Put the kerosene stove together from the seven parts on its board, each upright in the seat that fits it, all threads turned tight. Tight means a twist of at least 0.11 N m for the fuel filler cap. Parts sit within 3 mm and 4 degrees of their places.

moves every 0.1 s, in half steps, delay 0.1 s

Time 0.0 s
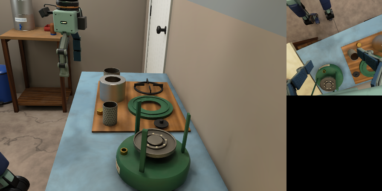C526 R447570443500600500502500600138e375456421

hold
B502503503
B507509509
B512518517
B517525524
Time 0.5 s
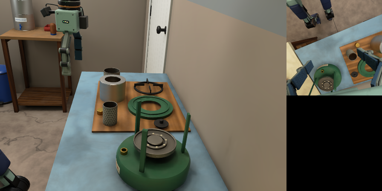C526 R449570449500600500500500600138e378456425

B520529528
B520529528
B518526525
B514520520
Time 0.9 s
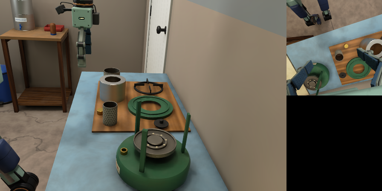C526 R454571468500600500492500600138e384456437

B508511512
hold
hold
hold
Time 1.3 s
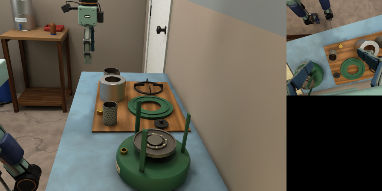C526 R455570475500600500489500599138e387456444

hold
hold
hold
R502512504500502500460
R504530508500502500460
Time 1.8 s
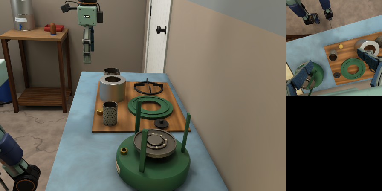C526 R455571475500600500490500599137e388457444

R510556514500504500460
R513578520500506500460
R515594526500508500460
R515602528500510500460
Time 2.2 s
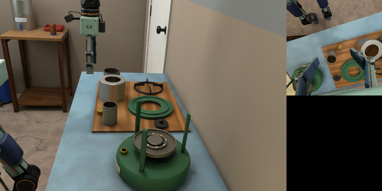C526 R458584478499600500493500600090e399461450

R517606528502510498468
R517606528502508498500
R513598522500506498500
R510588516500506498500
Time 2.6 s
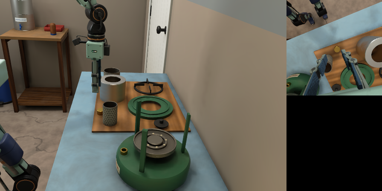C526 R461607485499600500500500600051e414472459

R504564508
R502540502
R500518500
hold
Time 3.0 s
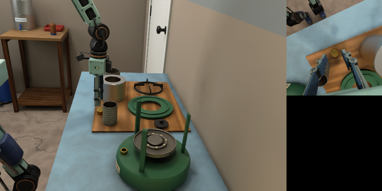C526 R462620486499600499502501600051e419478463

hold
hold
hold
R500508500
R500518500
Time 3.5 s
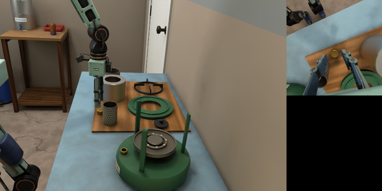C526 R462620486500600500502500600051e420478463

R502532500
R502540500
R502534498
R500522500
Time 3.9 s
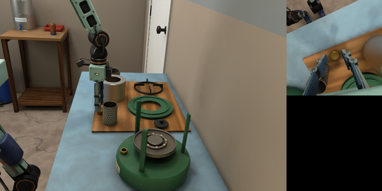C526 R462627486499600500502500600051e424483465

R500512500
R500504500
hold
hold
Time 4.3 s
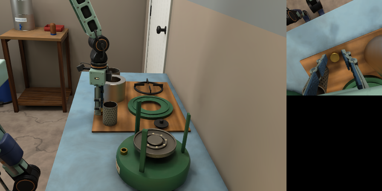C526 R463629486500600500502500600051e424484465

hold
R500500500500500500472
hold
hold
hold
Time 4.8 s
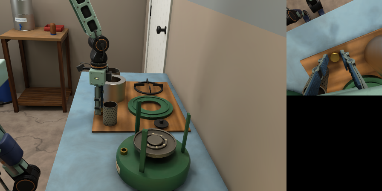C526 R463629486500600500502500600031e424484465

hold
hold
R500500500500500500492
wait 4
R500488500
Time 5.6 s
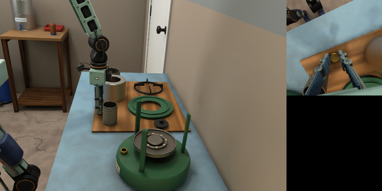C526 R463629486500600500502500600030e424484465

R500470500
R500444500
R500422498
R504406490500496500500
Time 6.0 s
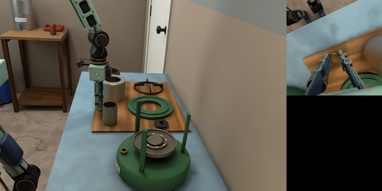C526 R463621486500600500502500600030e418477462

R509402476500492500500
R519410454500484502500
R526428435500476502500
R532452417498470502500
